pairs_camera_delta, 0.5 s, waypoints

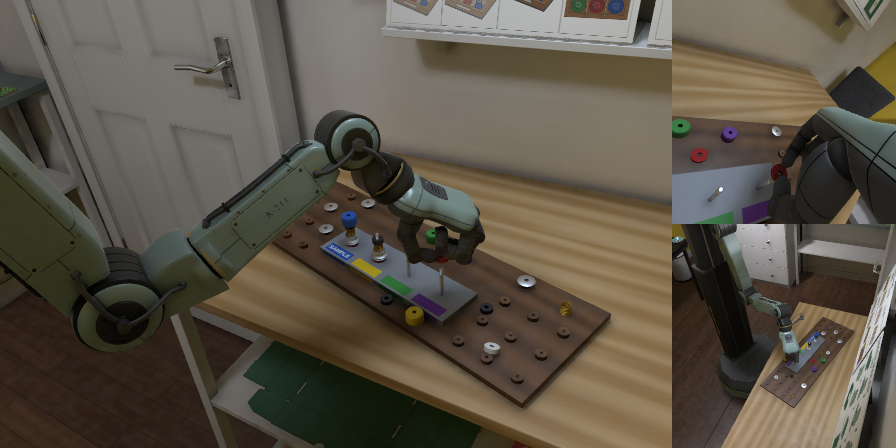R 162 56 901, 12 82 56, 99 -11 -5, 6, tips 22 37 129, 24 72 131, 8 53 78, -13 50 70. Base. Camera 1473, -12 -82 -57

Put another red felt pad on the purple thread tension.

position x=+1 y=+13 z=+8 grip=-6 thumb thumb_x=+1 thumb_y=+5 thumb_z=-2 index index_x=+1 index_y=-4 index_z=-2 middle middle_x=+0 middle_y=+0 middle_z=+1 ring ring_x=+0 ring_y=+0 ring_z=+0
